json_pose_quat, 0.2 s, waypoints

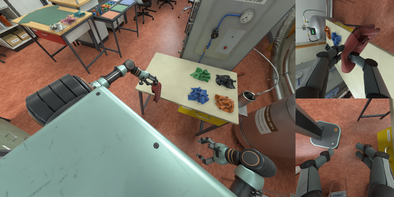R 322 -156 955, -5 43 -90, 96 25 7, 55, tips 0 -36 145, 12 35 147, -12 36 147. L 504 305 976, 40 -69 -60, -30 52 -80, 2, tips 0 12 146, 12 -7 149, -12 -7 148. Base. Head 40 60. Camera 103 43 1580, 38 32 -87, 64 -77 0
{"right": {"position": [0.322, -0.156, 0.955], "rotation": [0.150, -0.590, -0.777, -0.159], "gripper": 0.055, "thumb": [0.000, -0.036, 0.145], "index": [0.012, 0.035, 0.147], "middle": [-0.012, 0.036, 0.147]}, "left": {"position": [0.504, 0.305, 0.976], "rotation": [0.115, -0.231, 0.865, -0.430], "gripper": 0.002, "thumb": [0.000, 0.012, 0.146], "index": [0.012, -0.007, 0.149], "middle": [-0.012, -0.007, 0.148]}, "base": [0.000, 0.000, 0.000], "head": [0.699, 1.046]}

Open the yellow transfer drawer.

{"right": {"position": [0.321, -0.155, 0.955], "rotation": [0.149, -0.585, -0.781, -0.157], "index": [0.012, 0.037, 0.146], "middle": [-0.012, 0.034, 0.147]}, "left": {"position": [0.504, 0.306, 0.976], "gripper": 0.000, "thumb": [0.000, -0.014, 0.131], "index": [0.012, 0.017, 0.136], "middle": [-0.012, 0.013, 0.137]}, "base": [0.010, -0.022, 0.095], "head": [0.698, 1.046]}
